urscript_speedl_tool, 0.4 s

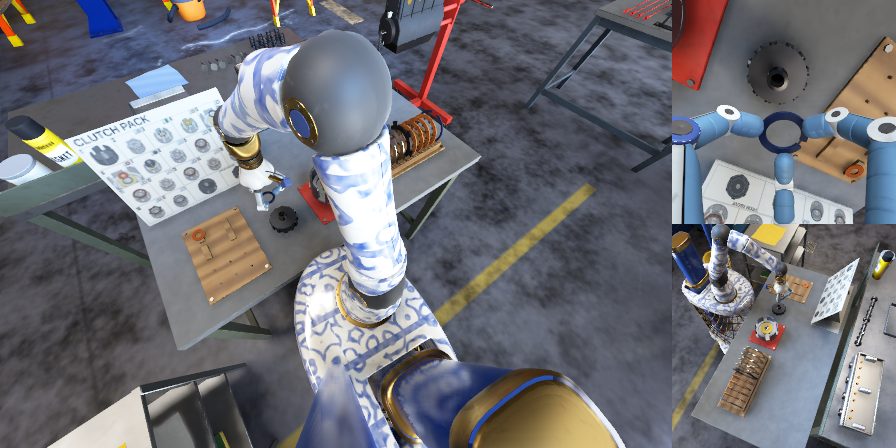R -204 549 379, -1 100 -1, -82 -2 -57, 36, tips 0 -28 133, 22 13 134, -21 12 133. Base. Camera 689, 0 88 47, 100 0 0

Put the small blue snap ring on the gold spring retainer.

speedl(in_tool([0.020, -0.256, -0.036, 0.01, -0.01, 0.00]), a=5)
rq_move(217)
set_thumb([0.000, 0.000, 0.000])
set_index([0.000, 0.000, 0.000])
set_middle([0.000, 0.000, 0.000])
set_base([0.000, 0.000, 0.000])
